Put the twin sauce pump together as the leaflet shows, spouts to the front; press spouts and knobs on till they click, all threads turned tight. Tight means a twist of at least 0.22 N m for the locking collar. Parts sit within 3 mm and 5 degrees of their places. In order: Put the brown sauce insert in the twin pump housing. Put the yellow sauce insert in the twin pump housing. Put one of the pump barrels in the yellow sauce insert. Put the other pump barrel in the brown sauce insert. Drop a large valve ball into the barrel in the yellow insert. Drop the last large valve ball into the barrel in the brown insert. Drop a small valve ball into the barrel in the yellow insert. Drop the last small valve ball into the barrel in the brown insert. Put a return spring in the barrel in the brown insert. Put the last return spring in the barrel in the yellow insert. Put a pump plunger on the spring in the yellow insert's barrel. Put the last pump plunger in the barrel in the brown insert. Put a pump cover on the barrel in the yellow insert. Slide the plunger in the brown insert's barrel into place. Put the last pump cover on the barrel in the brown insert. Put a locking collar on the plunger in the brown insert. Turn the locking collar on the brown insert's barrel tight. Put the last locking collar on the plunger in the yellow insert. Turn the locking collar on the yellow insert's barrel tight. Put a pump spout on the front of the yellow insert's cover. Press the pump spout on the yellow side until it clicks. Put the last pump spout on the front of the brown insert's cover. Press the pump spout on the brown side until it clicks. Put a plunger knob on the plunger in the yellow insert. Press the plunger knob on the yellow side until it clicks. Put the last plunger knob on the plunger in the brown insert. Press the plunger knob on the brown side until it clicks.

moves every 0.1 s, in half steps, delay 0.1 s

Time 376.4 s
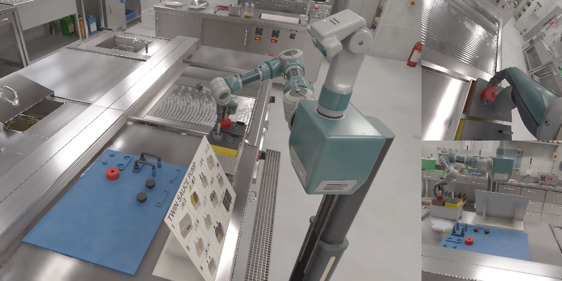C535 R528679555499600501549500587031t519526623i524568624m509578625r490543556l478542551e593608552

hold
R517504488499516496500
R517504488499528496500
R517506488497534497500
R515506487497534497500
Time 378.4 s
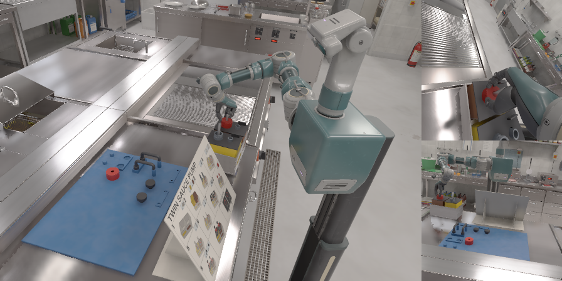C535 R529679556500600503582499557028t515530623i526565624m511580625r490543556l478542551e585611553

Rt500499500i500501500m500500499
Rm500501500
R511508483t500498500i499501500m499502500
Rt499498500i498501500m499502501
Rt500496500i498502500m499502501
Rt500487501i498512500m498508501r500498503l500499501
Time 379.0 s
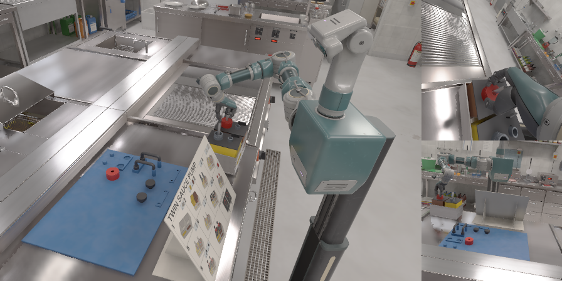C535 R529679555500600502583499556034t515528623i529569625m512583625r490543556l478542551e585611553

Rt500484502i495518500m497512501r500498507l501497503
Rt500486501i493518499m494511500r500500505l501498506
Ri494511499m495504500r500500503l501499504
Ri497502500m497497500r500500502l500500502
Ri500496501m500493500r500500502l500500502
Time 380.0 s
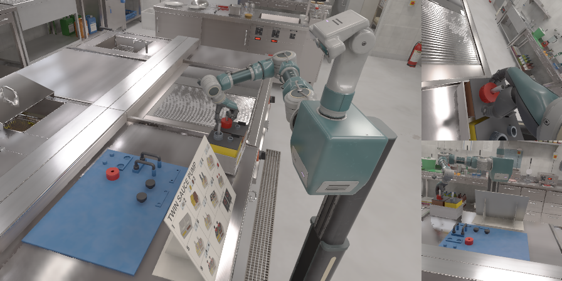C535 R530680554500600500583500555063t515509624i523586625m506587625r490541565l478540558e585611553

R500498497500490500500m500497500
R501498496500476500500m500497500
R503500497500460500500m500497500e525500500
R504500499500448500500
R504500499499440501500m501497499
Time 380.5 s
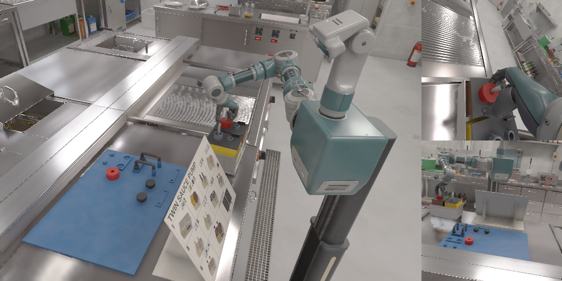C535 R530680553500600500574500567061t515509624i524585625m506585626r490540566l479540559e587610553

R506498497500438500500
R504498496500438500500
R503498497500438500500m500499500
R503500497500438500500
R504500499500438500500
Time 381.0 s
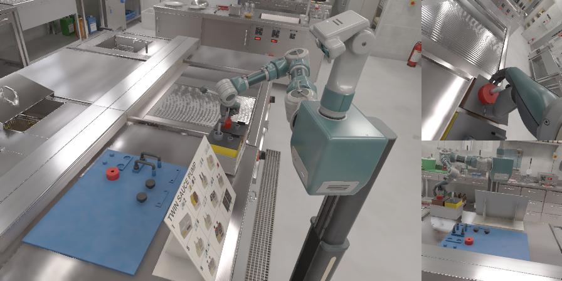C535 R531680553500600500529500596060t515509624i524585625m507583625r490540566l479540559e598606551

R504500499500438500500m500501500
R504498499499438501500m500502500e560476475
R504498496499446501500
R503498497500456500500
R503500497500472500500
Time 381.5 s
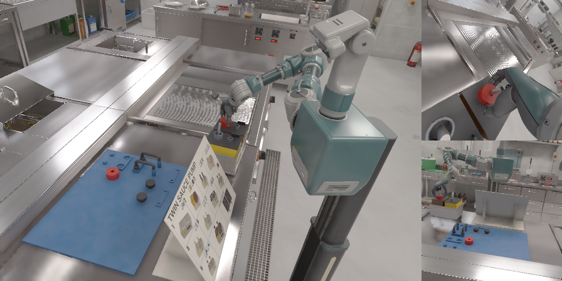C535 R532680553500600500476500597061t515509624i524585625m507584625r490540566l479540559e612600546

R501500499500486500500
hold
hold
hold
R499500499500500500500t500504500i500496500m500497500
R497500500t500506500i500495500m500495500
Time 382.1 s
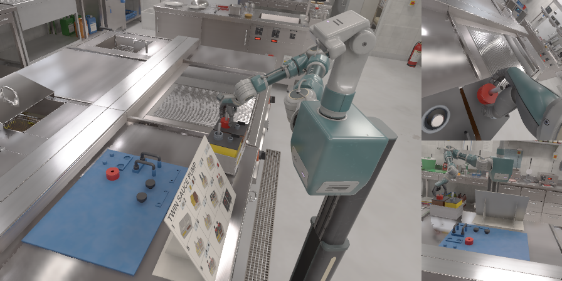C535 R532680553500600500463500593061t515509624i524585625m507585625r490540566l479540559e616597544

Ri500495500
R499500499t500504500i500495500m500495500
Rt500504500i500495500m500496500
Ri500495500m500496500
R500500497500502500500t500499500i499500500m500501500
R500500497500514500500t501508499i499496499m500496499r500500499
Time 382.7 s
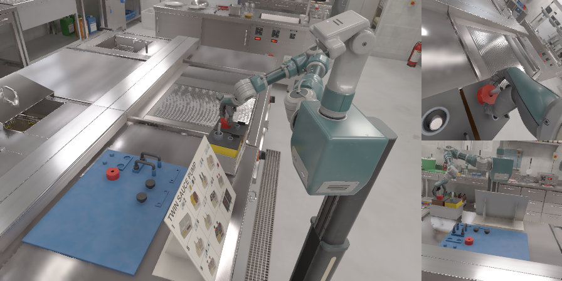C535 R532680554500600500463500593047t515516624i524577625m507578625r490540566l479540559e616598545

R500500497500526500500t502519497i499491499m499492498r500500497l500500498
R499500499500532500500t502526495i499487498m499487497
R499498499500532500500t503524495r500500497l501500497
R500500497500522500500t505525494i499486497m499485496r500500497
R500500497t508524494l501501498
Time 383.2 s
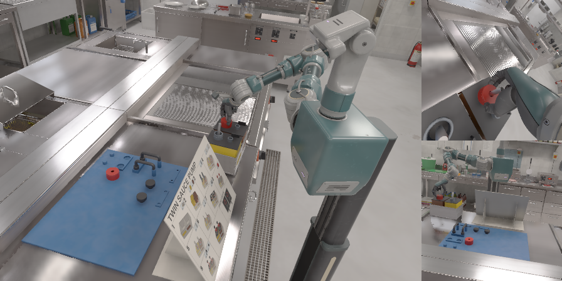C535 R531680554500600500484500599043t510519624i524575625m507578625r490540562l479540556e610600547

Rt510525494r500500497l500500498
Rl500500498
Rt510525494r500501497l500500498
R500500497503510500500
R500500497501520501500t511525494i497487498r500501498l500501498
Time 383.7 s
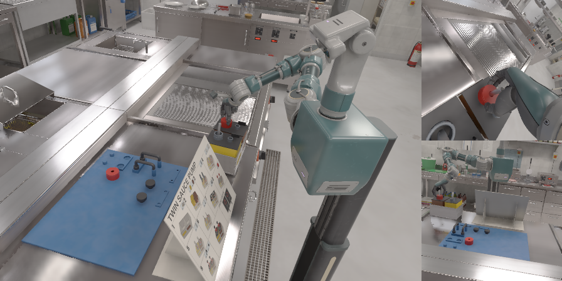C535 R532680554500600499485501599043t510519624i525575625m506578625r490540559l479540553e610600547

R500500497500528500500
R500500497500530500500e476520510
R501500496501522499500t515525494i496487497r500501499l500501499
R503500494500512500500
Rt519525494i496487497r500501499
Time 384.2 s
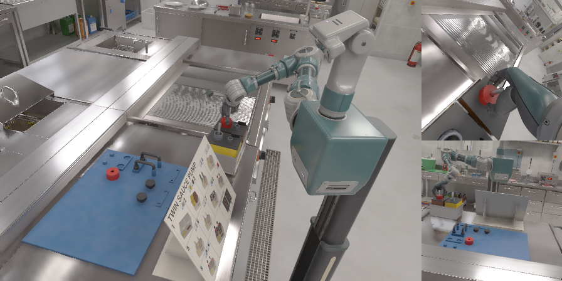C535 R531680554500600500503500600042t507519623i526574625m506579625r490541557l478541551e606603549

R504500496
Rt520525494m499485497r499501499
R504500496500498500500t517519496i496490498m499488498
R506500497500488497500t507513497i496492498m500490498
R507500496500486497500t500508499i497494499m501491498
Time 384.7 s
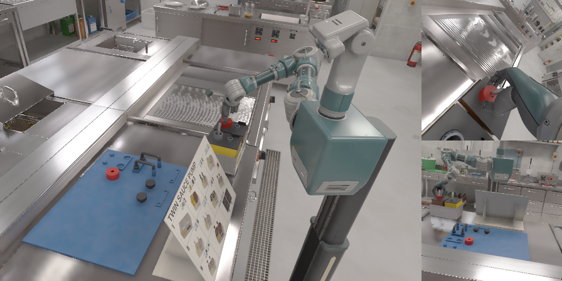C535 R531680554499600500503500600040t520522624i525574625m505579625r490543556l478542551e606603549

R506500497500492500500t498506499i498495499m501492498
Rt497505499
R506502497500500500500t497505499i499496499m500493498
Rt496505500
Rt496505500i499497500m501494499
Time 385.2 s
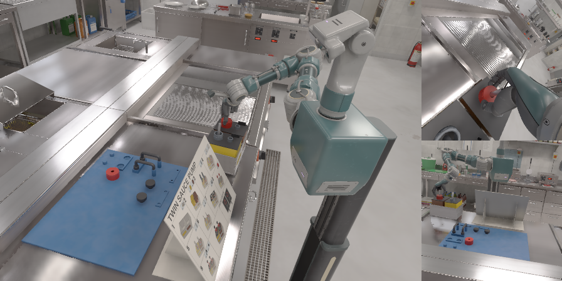C535 R531680554499600500495500600041t521520624i524574625m506578625r490543556l478542551e608602548

R506500497501500499500t495505500
Rt495505499i499498500r500500501
Rt494505499m500493499
hold
Rt494505499l501500501
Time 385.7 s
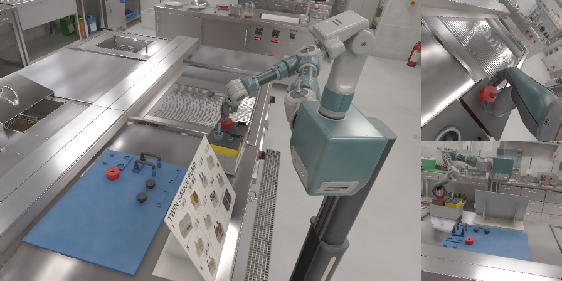C535 R531680554500600500496500600042t519519624i524574625m506578625r490542556l478542551e607602548

Rt494505499
Rt493505499
hold
hold
hold
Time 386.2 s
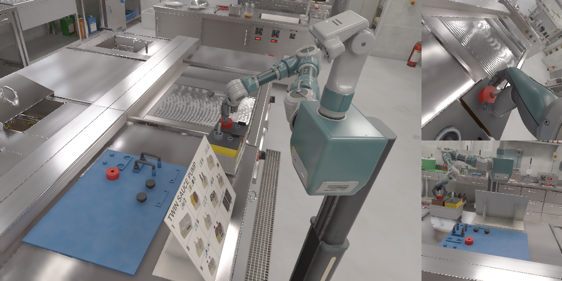C535 R531680554500600500496500600042t518519624i523574625m506578626r490543557l478542552e607602549

hold
hold
R504500501501490499500
R500500506501484499500
R500500506500486500500
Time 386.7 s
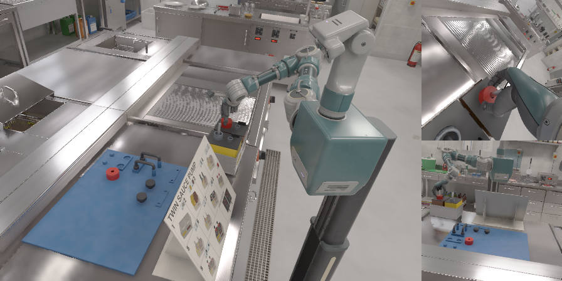C535 R530680554500600500492500600042t518519624i523573625m506577626r490543557l478542552e608602548

Rm501496499l500499500
Ri501499500
R503502500501498499500
Rm500497499
hold
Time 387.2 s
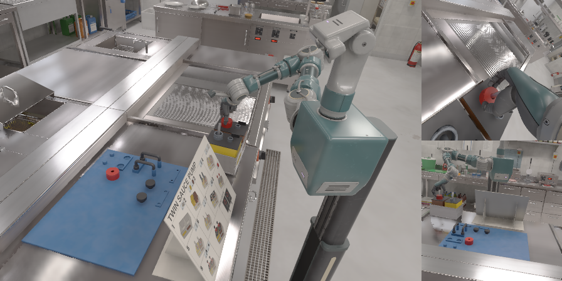C535 R530680555500600500488500599041t517518624i524572625m507576625r490543557l478541552e609602548

hold
R499500501500496500500
R496500501500494500500
R496500501501494499500
Rm500498500
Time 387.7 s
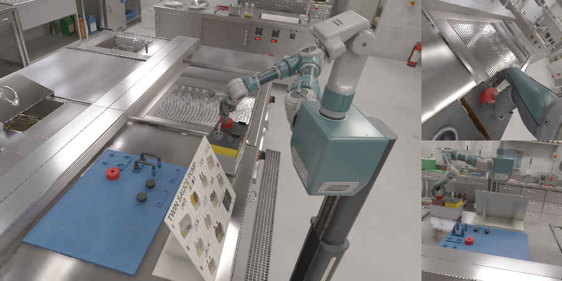C535 R529680555500600499487501599040t515518624i524572625m507576625r490543557l478541552e608602548

R499502501
R499502501501498501500
hold
hold
R496500501501496499500
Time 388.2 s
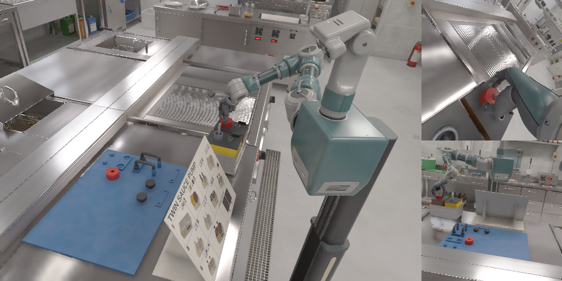C535 R529680555500600500485500599040t514518624i524572625m507575625r490542557l478541552e608602548

R492500500501494499500
R492500500
R494500500
R497500500500498500500
hold
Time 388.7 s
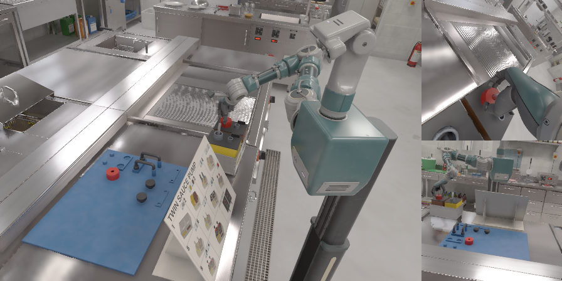C535 R528680555500600500483500599040t514519624i524572625m507575625r490542557l478541552e608602548

Rt499508499i500498500m500496499
hold
Rt499507499
hold
hold
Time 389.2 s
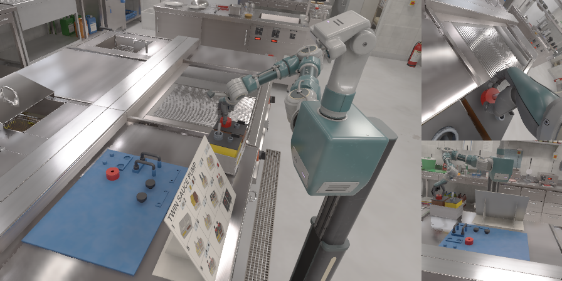C535 R528680555500600500482500598038t514519624i524570625m507575625r490542557l478541552e608602548

R497500497
R497500494
R496500493
hold
Rt500507499m500495499
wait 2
Rt500504500m500497500
Rt500501500m500499500
Rt500499500i500501500m500501500
Rt500498500i500502500m500501500
Rt500498500i500503500m500502500
Rt500497500i500503500m500503500
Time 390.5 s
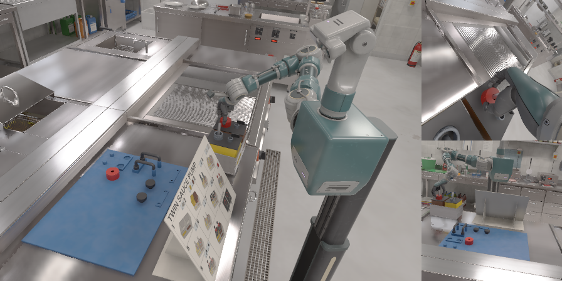C535 R527680555500600500482500598041t514518624i524571625m507577625r490543557l478541552e607602548

Rt500493500i500510500m500507500r500499502l500500502
Rt501493500i500511500m500507500r500500504
Rt501494500i500509500m499504500r500499506l501498505
Rl500499503
Rr501498508l500500503
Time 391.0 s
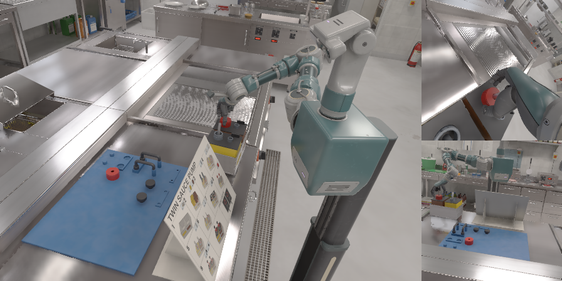C535 R527680555500600500482500598059t515510624i524583625m506584625r490541561l478540555e607602548

Rr501498508l501500502
Rr500500507l501500502
Rr500501504l501499502
hold
hold
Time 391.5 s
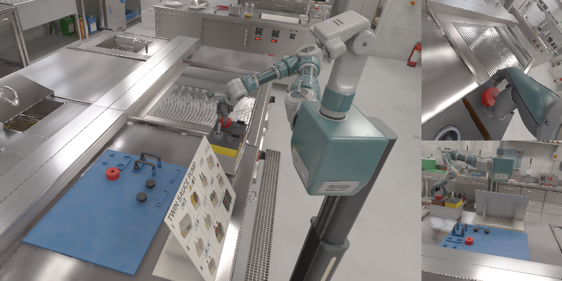C535 R527680555500600500482500598060t515509624i524584625m506584625r490540570l479539559e607602548

R513502498t500505500i500495500m500496500r500500497
R525502500t500506500m500495500r500500496
R524500501i500495500m500495500
Rt500504500i500495500m500495500
Rt500504500i500495500m500495500
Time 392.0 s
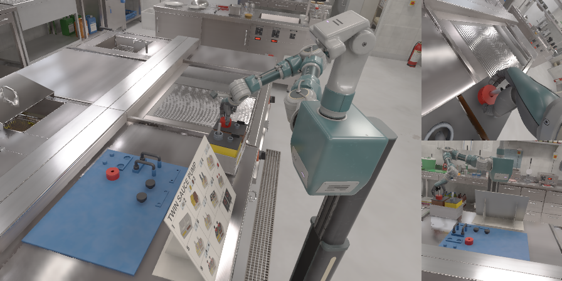C535 R531680555500600500482500598050t515514624i524578625m506580625r490540567l479539559e610600547

Rt500504500i500499500m501500500
R499500496t500503500m500499500r500500499
R500500494t501507499i499498500m500497499r500500497l500501498
R500500494i499497500l500500497
R500500494i500495500m500495499r500500497
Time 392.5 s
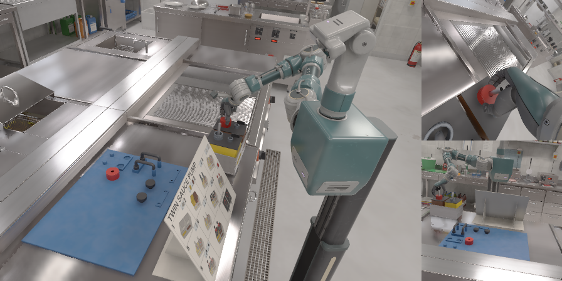C535 R531680555500600500482500598047t515516624i524578625m506578625r491540565l479539558e611600547

Rr500500497l501500498
Rl501501498
Rr499500497l500501498
hold
Rr500500497l500501498
hold
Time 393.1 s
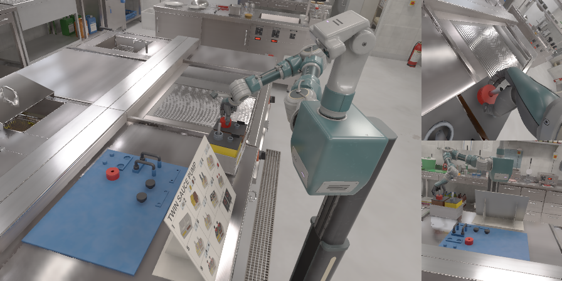C535 R531680555500600500482500598046t515516624i524577626m506578625r490540559l479541553e610600547

hold
Rt500503500i500498500m500498500
Rt501500500i500499500m500499500r500500501l500500501
Rt500499500i500501500m500501500
Rt500498500i500502500m500502500
Rt500498500i500503500m500502500
Rt500497500i500503500m500503500
Rt500495500i500506500m500505500r500500502l500499502
Ri499504500r500500504l500498503
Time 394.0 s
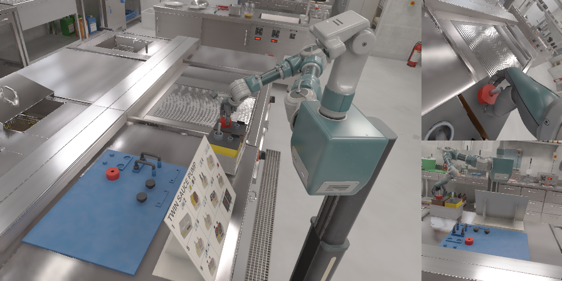C535 R531680555500600500482500598052t515513624i524580626m506581626r490540559l479541554e610600547

R500498497m500502500
Rr499501503l501499503
Rr500500502
Rr500500502
Rr500500502l500500501
Rl500500501
hold
R500488497
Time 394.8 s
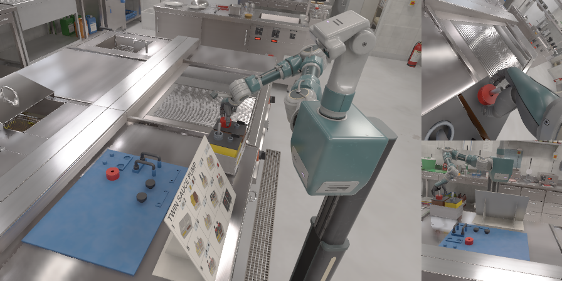C535 R531680555500600500482500598060t515509624i523584626m506585625r490540566l479539559e610600547

R500468497
R499442499e520500491
R499416499e528500488
R481416488500494500500
R451442470500484500500
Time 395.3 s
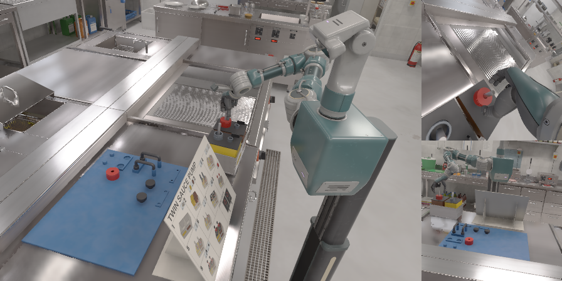C535 R531669555500600500482500598060t515509624i523584626m506585625r490540566l479539559e614600546

R421472455500474500500
R404492449500468500500
R402500446500466500500
R403504445500466500500
R404504444500466500500
